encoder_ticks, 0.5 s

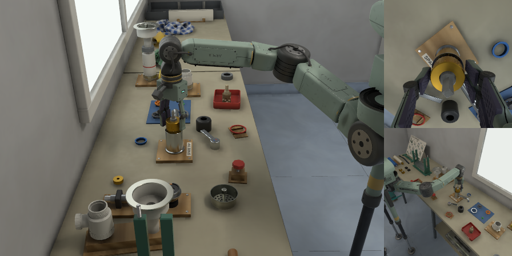R joints 78 101 -86 74 -80 96 -50, 688 -391 116, 0 0 -100, 73 -68 0, 57. Torso joints 586. Base. Camera 753 729 738, -10 -86 -50, -99 12 -2
2936,3198,1066,2892,1136,3145,1477,57,586,0,0,2048

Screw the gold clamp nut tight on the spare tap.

2934,3178,1092,2890,1110,3167,713,57,586,0,0,2048
